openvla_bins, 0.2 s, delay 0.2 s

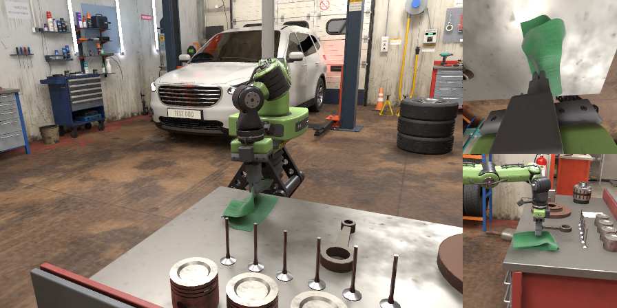R 60 84 896, 9 96 25, -90 -2 44, 2. Camera 410, -3 -96 -29

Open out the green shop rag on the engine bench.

120 103 121 131 125 136 0
